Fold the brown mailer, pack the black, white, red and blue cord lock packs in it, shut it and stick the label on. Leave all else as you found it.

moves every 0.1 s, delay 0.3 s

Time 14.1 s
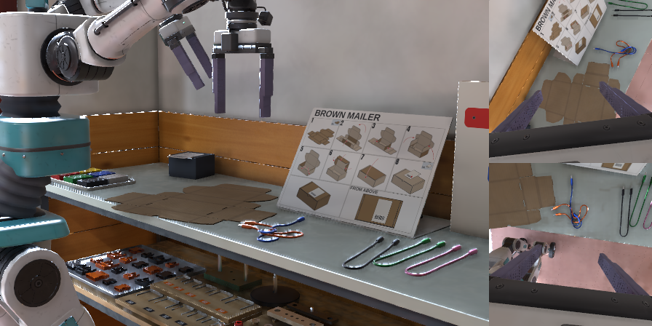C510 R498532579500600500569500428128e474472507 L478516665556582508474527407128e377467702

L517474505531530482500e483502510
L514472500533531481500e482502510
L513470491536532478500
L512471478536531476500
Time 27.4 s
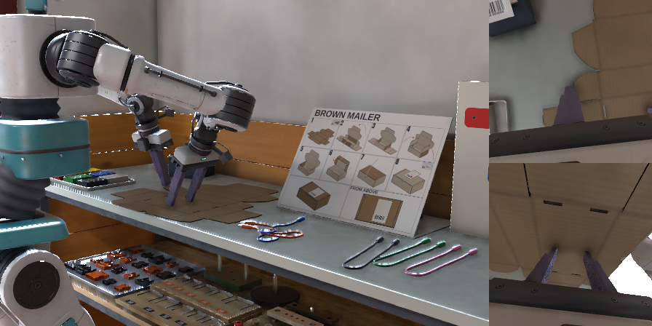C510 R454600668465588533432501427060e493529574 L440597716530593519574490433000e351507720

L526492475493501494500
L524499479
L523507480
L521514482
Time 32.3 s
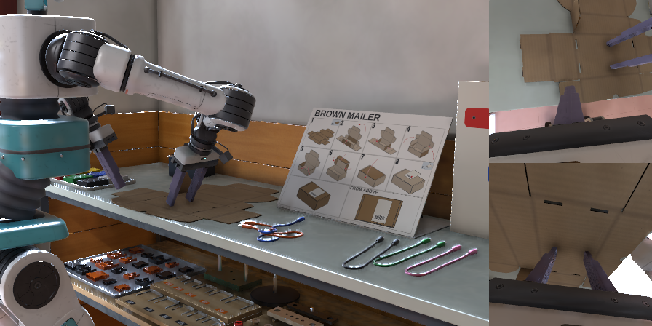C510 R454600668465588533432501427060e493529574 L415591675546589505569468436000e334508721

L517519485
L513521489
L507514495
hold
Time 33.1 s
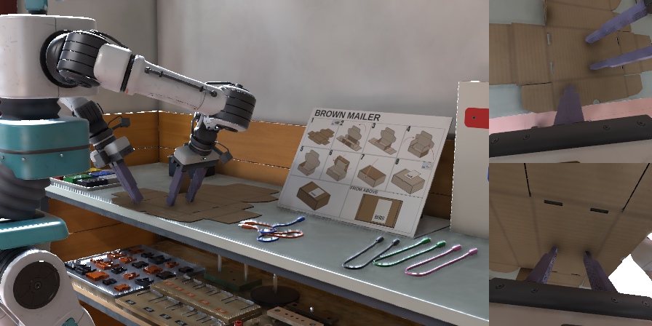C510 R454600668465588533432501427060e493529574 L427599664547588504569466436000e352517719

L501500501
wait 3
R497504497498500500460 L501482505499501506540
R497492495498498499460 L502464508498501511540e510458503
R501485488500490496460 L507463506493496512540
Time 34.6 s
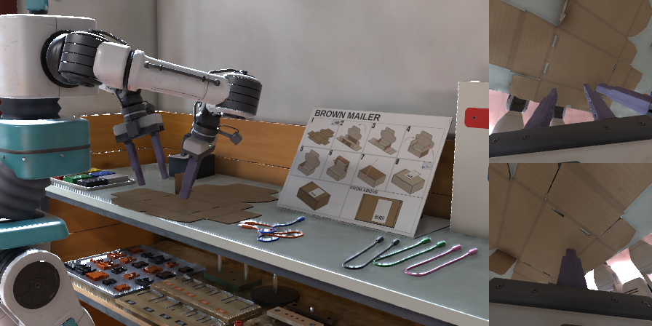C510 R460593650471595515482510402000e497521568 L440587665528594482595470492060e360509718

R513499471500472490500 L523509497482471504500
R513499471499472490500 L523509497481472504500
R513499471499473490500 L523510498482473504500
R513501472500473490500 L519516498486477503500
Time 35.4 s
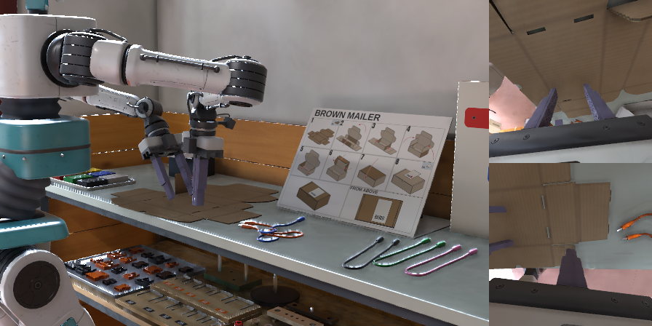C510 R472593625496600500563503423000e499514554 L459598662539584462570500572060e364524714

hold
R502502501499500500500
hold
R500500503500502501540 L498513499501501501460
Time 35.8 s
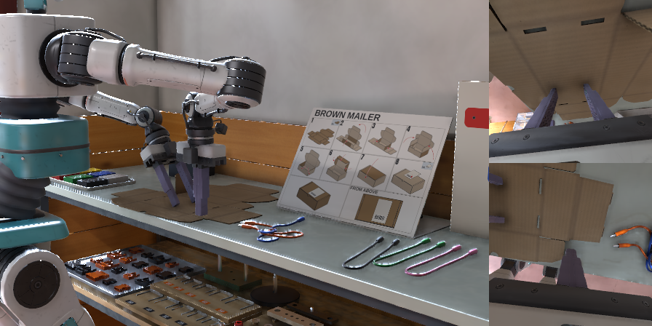C510 R473597621500600500573500432000e498515551 L459600663542582462568500574059e363526714

R494495514500513505540 L498501498501501501460
R488490526500525509540e501498518 L495488497502504502460
R485489531500531511540 L483482501506514501460
R485490531500532511531 L471485509510523500466
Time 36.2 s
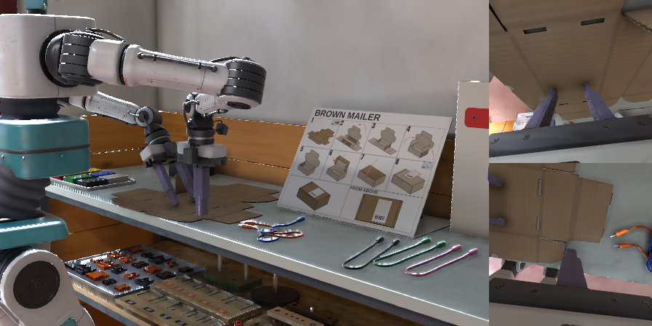C510 R472597623497600500567502426008e498515554 L459600663541583462568500574057e363526714

R485495531500531511500 L464493512512529500500
R485499532500531511500 L462497514513531500500
R485501532500531511500 L461499514513531501500e490483506
R486502533500531511500 L461499515514531501500
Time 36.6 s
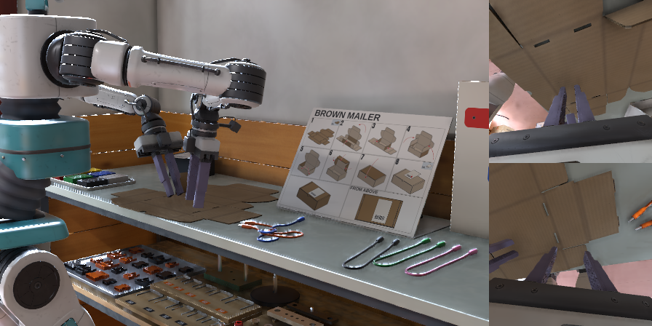C510 R466593637482598505525509403060e498517562 L448594665529588462587492549019e360520716

R486503533500531511500 L461499516514531501500
R487503533500531511500 L462499516513531501500
R487503532500531511500 L463499516513531502500
R488504532501530510500 L464498516514531501500
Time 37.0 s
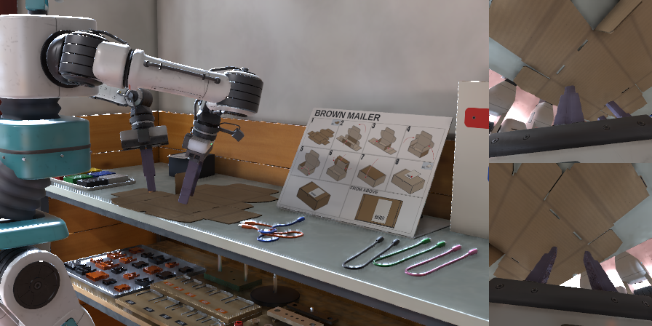C510 R459594652470594516475508403060e496522568 L431593672513595472599487501000e354513719

R491511525501523508500 L463499516514531501500
R494519516500515505500 L465501516513530501500
R498522507500508502500 L473510513510523501500
R499521502 L482519509507516501500
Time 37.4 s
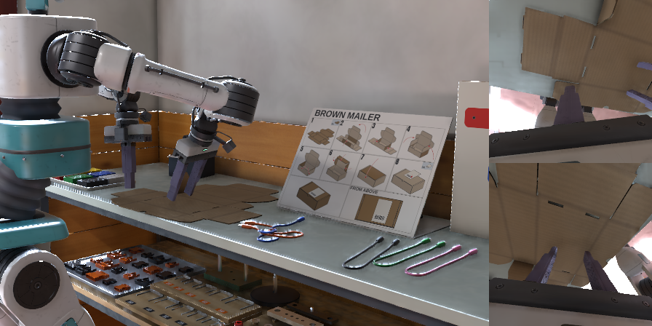C510 R454596665465589530437501423060e494527572 L414593679502599489588493453000e348508720

R500518499 L491515505503508501500
L498506502501502501500
hold
hold
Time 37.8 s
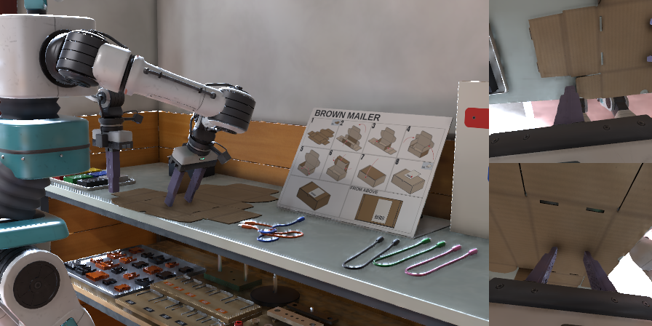C510 R453600667465588533431500427060e493530573 L405598683500600500573500431000e344509721

R500518499
hold
L502501502
hold
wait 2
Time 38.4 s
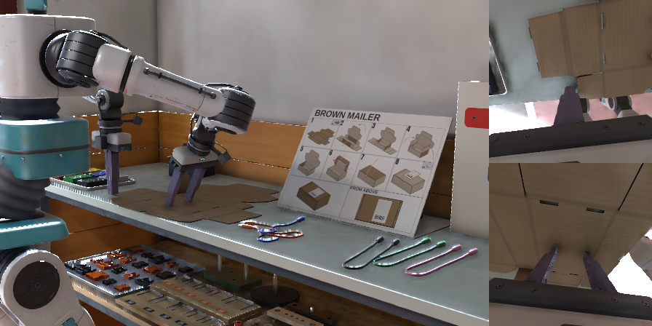C510 R453600667465588533431500427060e493530573 L405598683500600501573501431000e345509721

L501508502499500500500
L502515501e502503500
L505511498
L509503494
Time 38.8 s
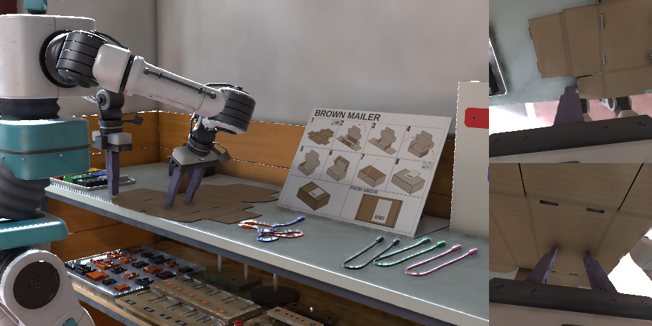C510 R453600667465588533431500427060e493530573 L406598683500600501573500431000e345509721

L506500496501500498500
L504498498503500495500
L504496498507500490500
L504495498509500486500
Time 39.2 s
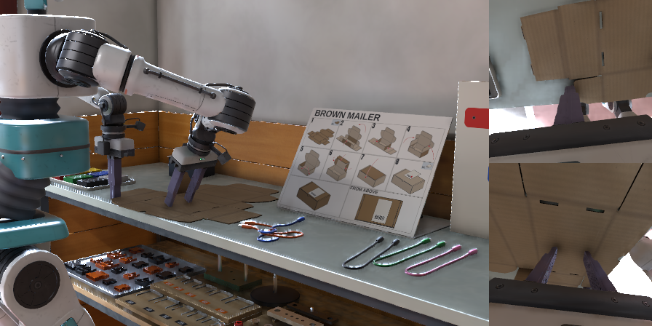C510 R453600667465588533431500427060e493530573 L407602682501600502573501431000e348510720

L504494498510500484500
L505493496508500483500
L508489493497500482500
L512484489486500483500
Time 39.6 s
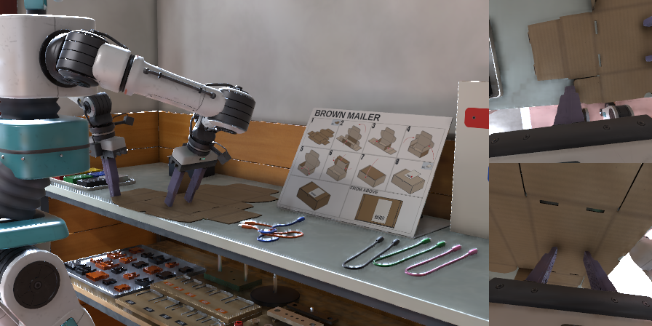C510 R453600667465588533431500427060e493530573 L408599682519597517573497431000e343511721

L517482484485500485500
L522485479489501489500
L524493479494501495500
L524498480497500498500e533505502
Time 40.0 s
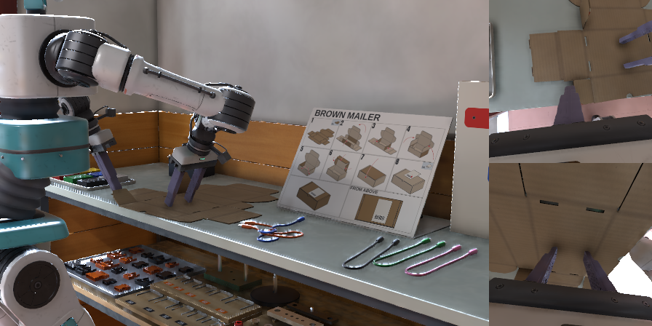C510 R454600667465588533431500427060e493530573 L411592678542590507570472434000e327511720

L523507481e539508500
L521514483
L517520486
L513521489
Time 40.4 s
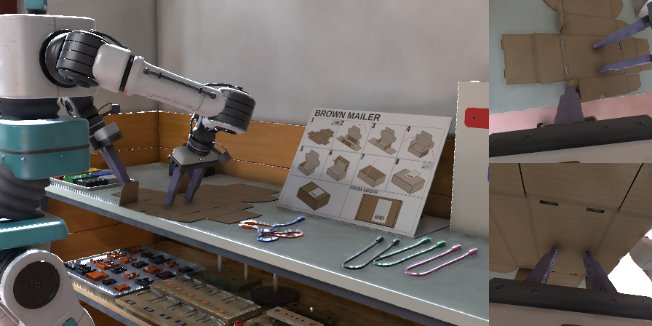C510 R454600667465588533431500427060e493530573 L421592669547588503568466435000e340514720

L508514494
hold
hold
R499506500499500500460 L502483505499502505540
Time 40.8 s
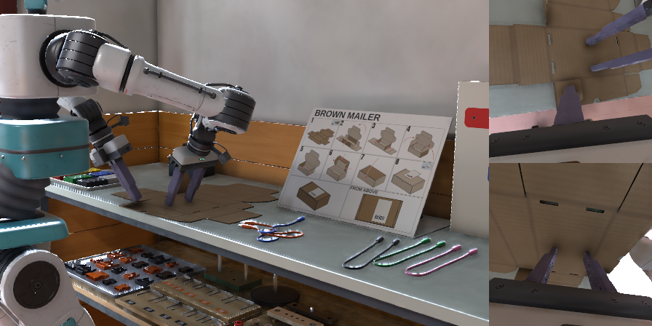C510 R454600667465588533431500427060e493530573 L427599663547588503568466435000e349521718

R500494498499499499460 L503465509497502511540
R503487490500491496460 L507463508492495513540
R506484481501482494500 L512472503488487511540
R509490475500477492460 L517489499484480508539
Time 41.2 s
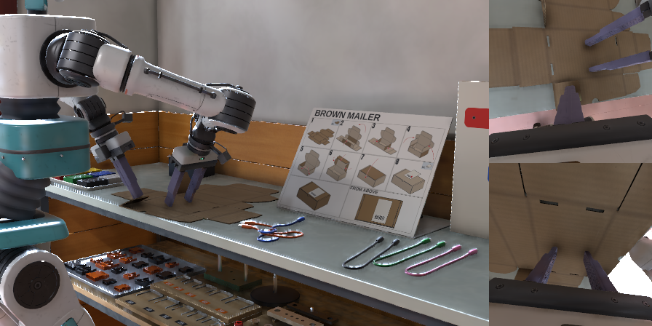C510 R454599667465588532432499427060e493529573 L427592666539592500570470435000e351513720

R511495472500474491500e506484493 L521503498482474506500
R511498470500472490500e505487492 L521511497482471506500
R512499470499472490500e504490492 L522511496482471505500
R512499470499472490500 L523510496482471504500
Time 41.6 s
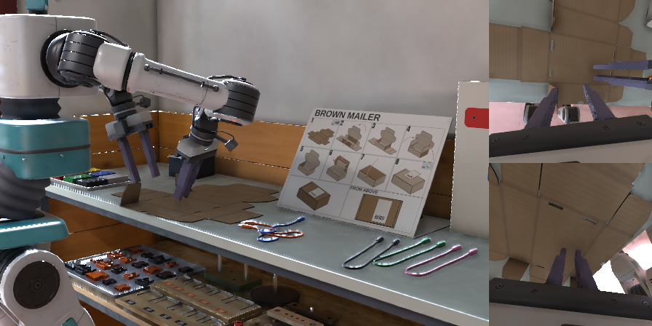C510 R457594656468592522459507409020e496523569 L434585666528595488589469465060e356510719

R512499470500472491500 L523509497482471503500
R513499470500473491500 L523509497482471504500e504514496
R513500470499472490500 L524509497482471504500e504513496
R513499471500472490500 L524509497482471504500
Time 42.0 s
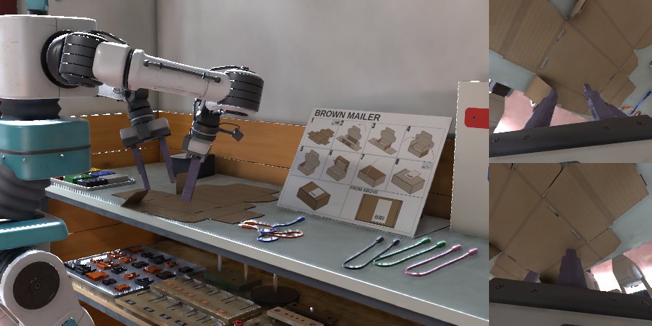C510 R462593643475596510503511401000e497519564 L445589664530592474595474516060e359518717

R513499471500473490500 L523510497482473504500
R512500472500473491500 L519515498486478503500
R512503475499474491500 L513521499490484502500
R509511479499480493500 L507523499495491501500
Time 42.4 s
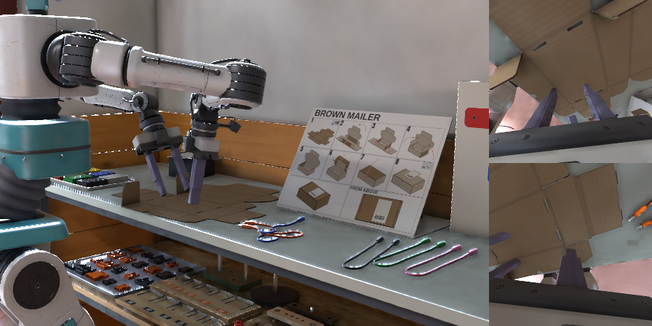C510 R468593630488599502545507411000e499515558 L455593662537585463579492561060e361524715

R506517485500486495500 L502522500
R503513492500492497500 L499517501
R503506499
hold
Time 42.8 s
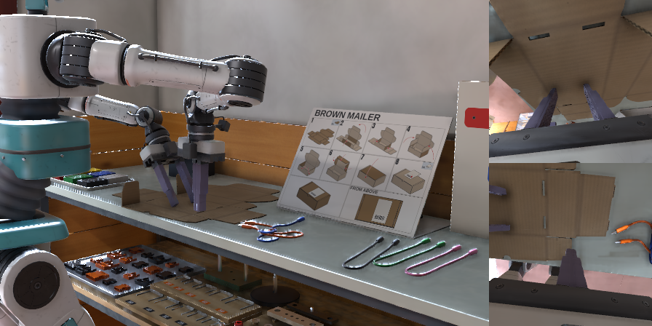C510 R472597620499600500571500430000e498515552 L459600662542582461569500573060e362530713

R501501501
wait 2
R502501501
R503501502
hold
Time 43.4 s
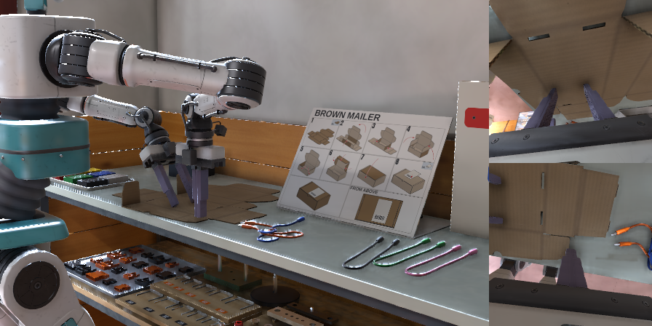C510 R472598620500600500573500431000e498515552 L459600662542582460569500573060e362530713

hold
hold
R504506500
R507510499500499501500
R508512498500498501500
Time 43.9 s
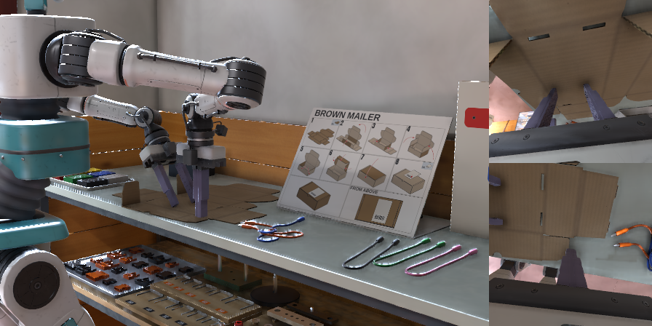C510 R473598620500600500573500431000e498515552 L459600662542582460569500573060e362530713

R507510500500498501500
R503506503
R499504505
R496504507
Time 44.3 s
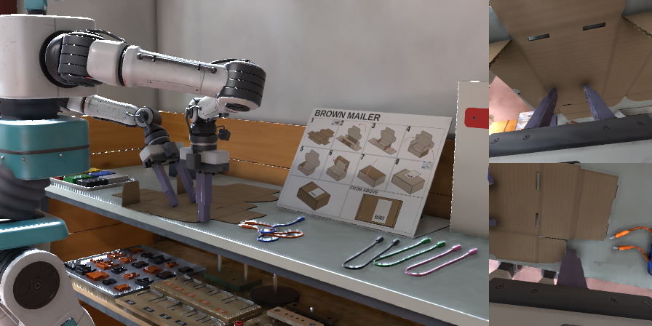C510 R475602620500600500574500433000e498516551 L459600662542582460569500573060e362530713

R494503509501499500500
R494501509503499499500 L499517500
R496498506506499497500
R496495507512500495500
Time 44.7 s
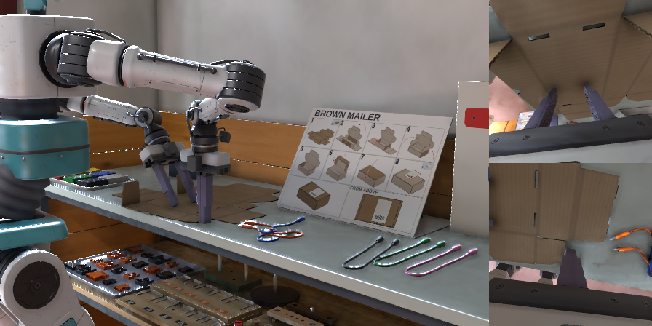C510 R475602620500600499574499433000e498517553 L459600662542582460569500573060e362530713

R495494507517500493500
R495493507519500492500
R493492508519500494500 L499517500501500501500
R490488510518500505500
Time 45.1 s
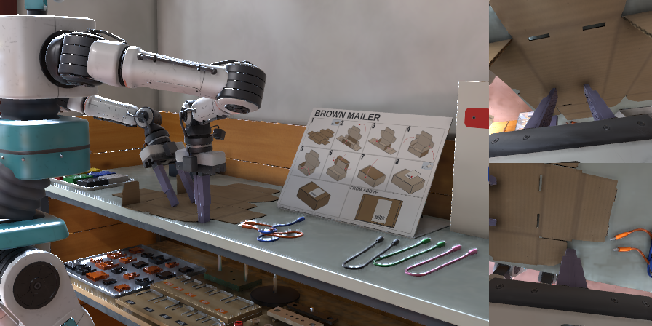C510 R475601620509599509574500433000e498517546 L459600662542582461569500573060e362530713

R487483514518499515500
R482481519515499516500
R476484524512499513500e499494494 L499517499
R477493524506500507500
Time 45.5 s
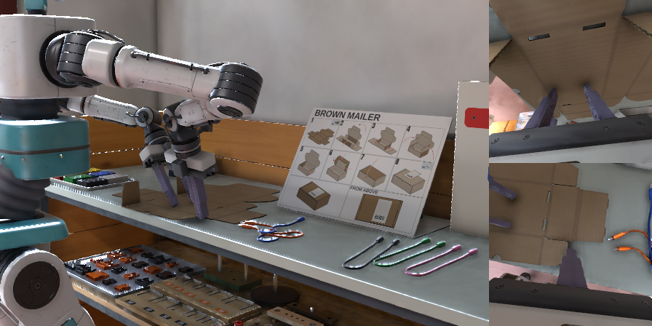C510 R473596622512593534573515434000e494515530 L459600662542582460569500572060e361530713

R478498521
R479507520
R481514519
R484519515
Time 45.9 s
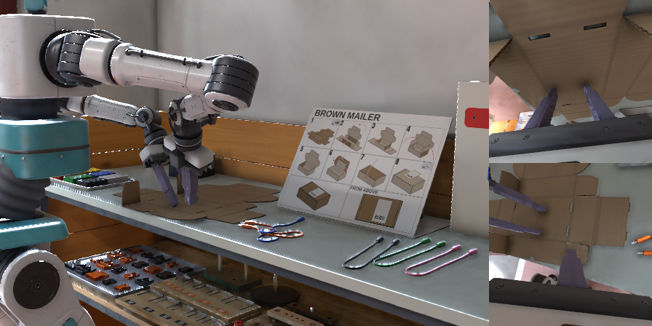C510 R463591631499588547570534438000e495516535 L459600662542582460569500572060e361530713

R488521512
R494514507
hold
hold
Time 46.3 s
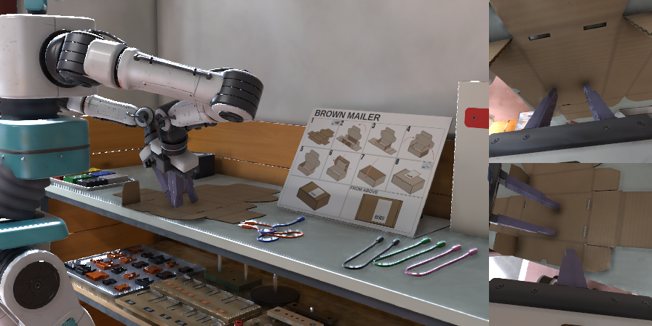C510 R455597638499588547570534437000e496523546 L459600662542582460569500572060e361530713

hold
R516492489488498499500
R530484475477497499500
R537488469475497499500
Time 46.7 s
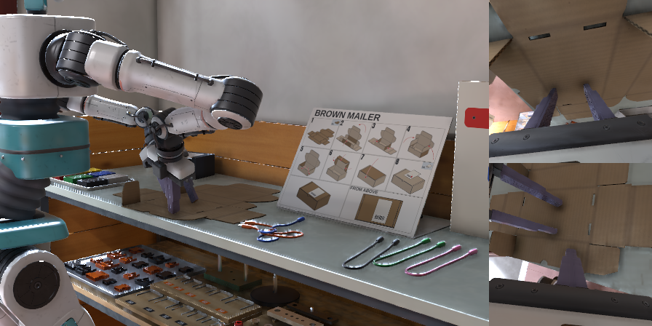C510 R454599639499588547570534437000e496524547 L459600662542582460569500572060e361530713

R539498466477498499500
R535506469481499500500
R528512476485499500500
R516518487491499499500
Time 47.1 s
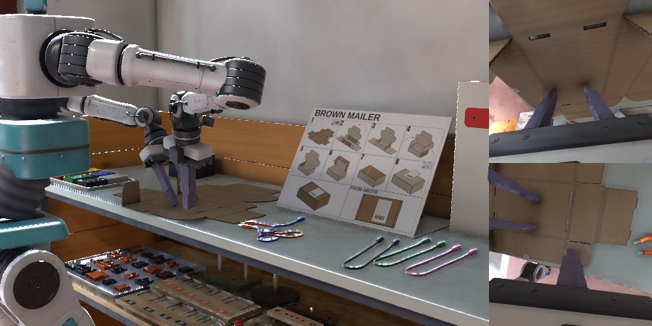C510 R469595626499599515573510433000e498514549 L459600662542582460569500572060e361530713

R503519498
R496512505499500500500
R494503508501500499500
R496498506508501495500
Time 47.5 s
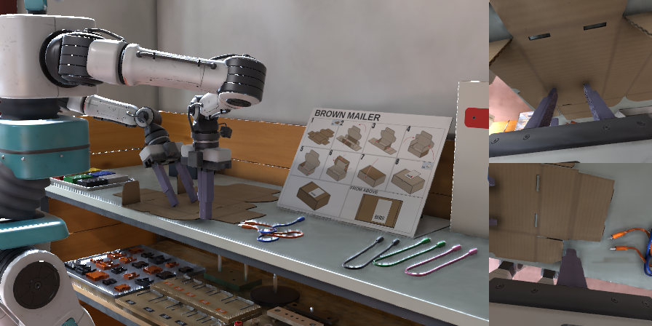C510 R475601620500600500574500433000e498515551 L459600662542582460569500572060e361530713

R498495504516501491500
R497492504520500489500
R495491505520500491500e495500469
R491488507519500503500
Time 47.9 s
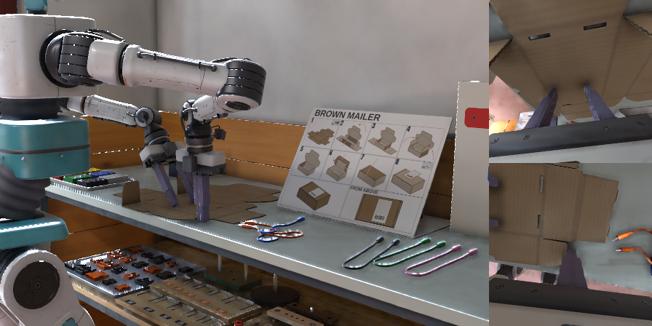C510 R474601621506600508573501432000e498515551 L459600662542582460569500572060e361530713

R487484511517500515500
R482483516514500516500
R477485520510499512500
R477492522505500506500
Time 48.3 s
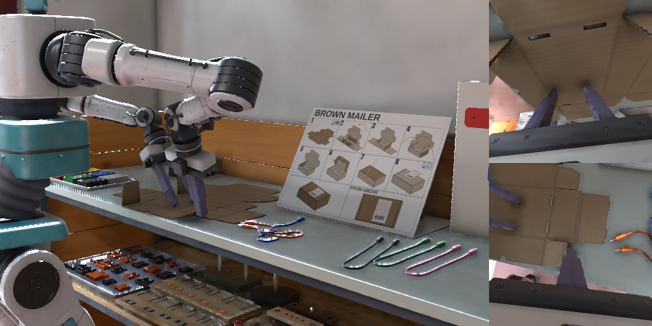C510 R472595623509592538572521434000e494514531 L459600662542582460569500572060e361530713

R478499522
R479507521500500501500
R481514518
R484520515
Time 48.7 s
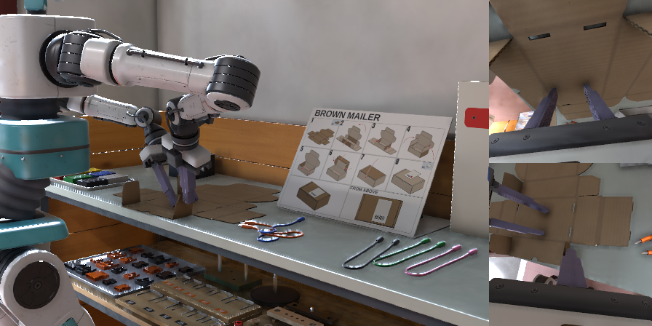C510 R462591632499588547570534437000e496515535 L459600662542582460569500572060e361530713

R488522512e501513519
R494514507
hold
hold
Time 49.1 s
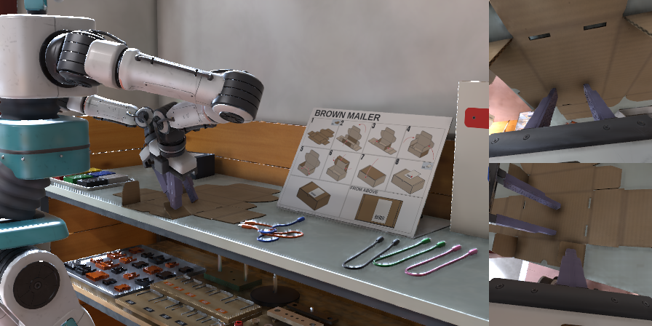C510 R454598639499588547569534437000e497522547 L459600662542582460569500572060e361530713

R504483502495498501500
R507465502489497502500
R506463494483497502500
R501471482478496503500
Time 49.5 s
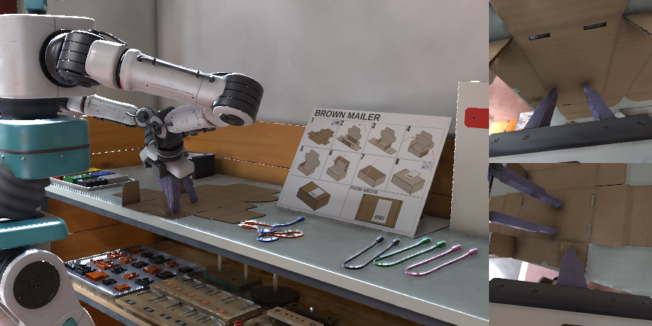C510 R455596639499590544570532436000e497520549 L459600662542582460569500572060e361530713

R494484468474496504500
R490499461473497505500
R493514469479498504500
R497525482486498502500
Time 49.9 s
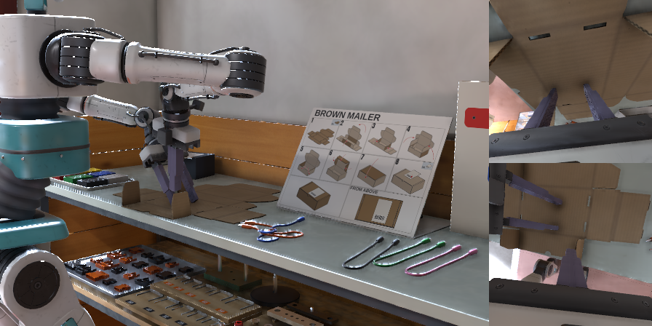C510 R454583632493599514572514433000e499509559 L459600662542582460569500572060e361530713

R500530493493499501500
R504528501
R508517507
R510505511
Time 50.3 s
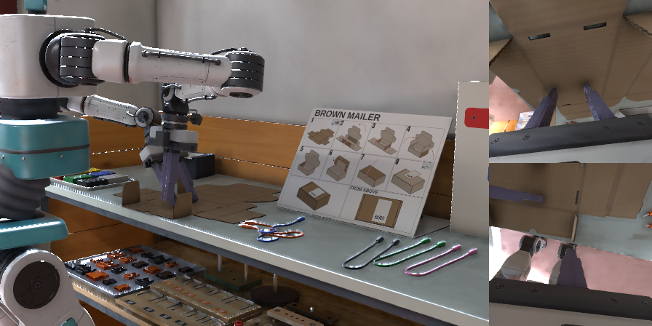C510 R451590622489599491574502433000e499511565 L459600662542582460569500572060e361530713

R510496510e500493505
R511491511
R512488512
R513486514
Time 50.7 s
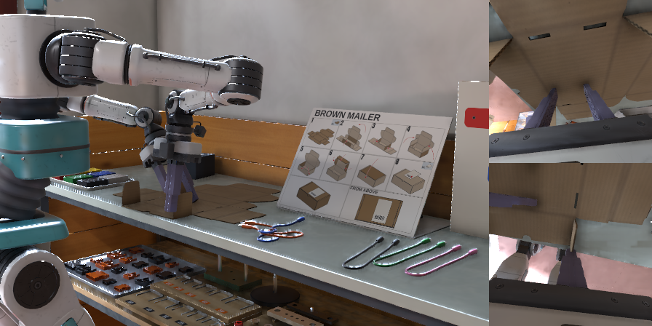C510 R454595625489599490574502433000e498513568 L459600662542582461569500573060e361530713

R515487517
R518489519
R520492521
R521496522
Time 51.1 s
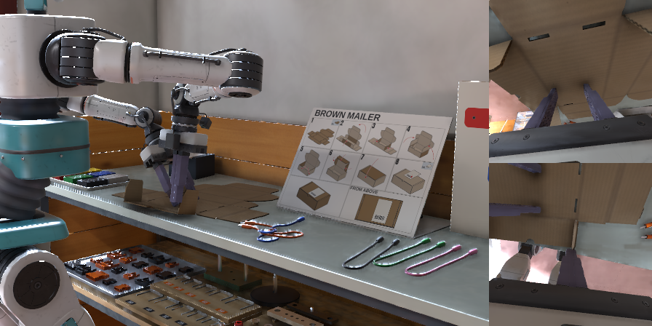C510 R458590629488599489574502433000e498510570 L460600663543581461568499574059e361530713

R521501521
R520506519
R517510516
R515511512
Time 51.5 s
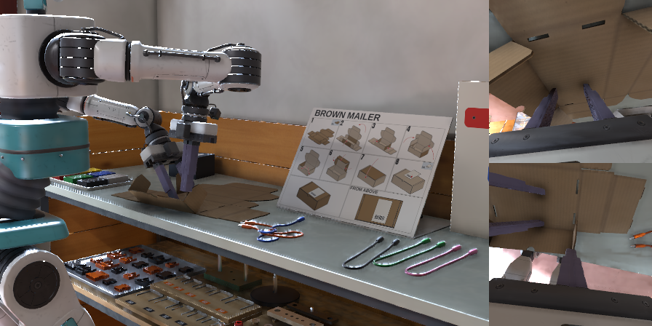C510 R464585636488599490574502433000e497508573 L460600663543581461568499574059e362530713

R513500506
R515488502500500499500
R531490506503500496500
R547501510506500494500
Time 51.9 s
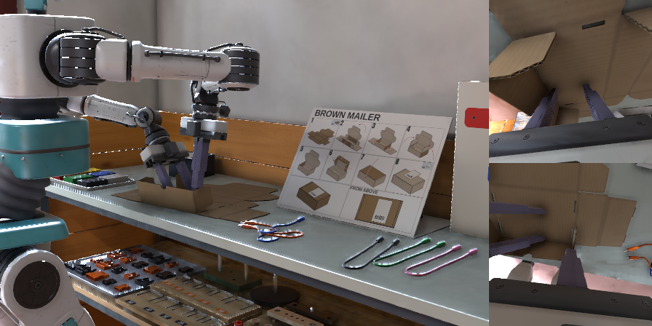C510 R470584642489599491574502433000e497508576 L460600663543581461568500574059e361530713

R552510512506500494500
R548515513504500495500
R542520516503500497500
R536524517502500498500
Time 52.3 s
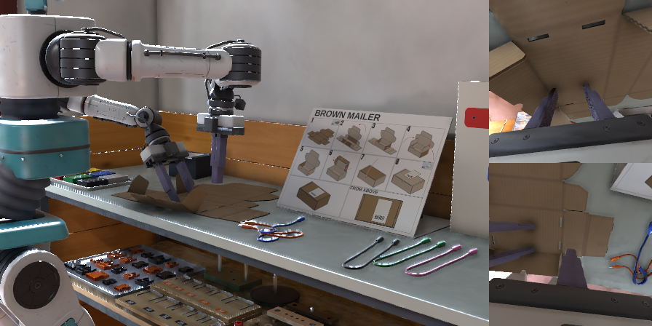C510 R487583645496600497574501433000e498507573 L460600663543581461568500574059e361530713

R532526517
R527526516
R517516511
R506506504
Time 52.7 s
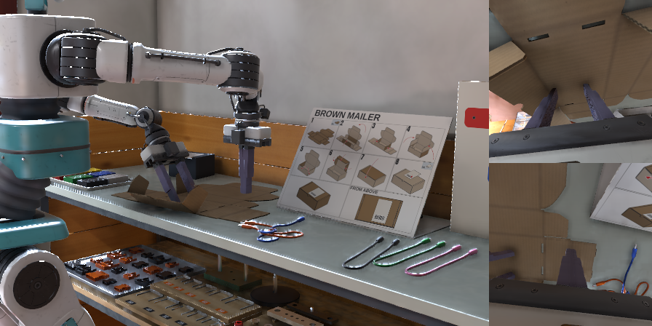C510 R504593652499600500574501432000e495512579 L460600663543581461568500574059e361530713

hold
hold
hold
hold
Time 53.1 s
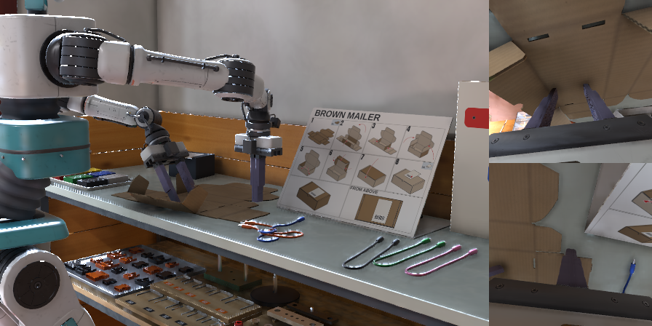C510 R508596654499600500574500432000e494514583 L460600663543581461568500574059e361530713

R500502501
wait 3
R502507505500498500500
R503512509500496500500
R504515510500496500500
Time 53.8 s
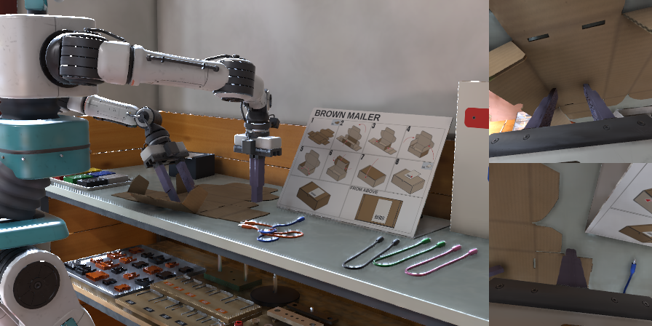C510 R508597655500600500574500432000e494514583 L460600663543581461568500574059e361530713

R504514510500496499500
R501508508
R497503506
R496503505
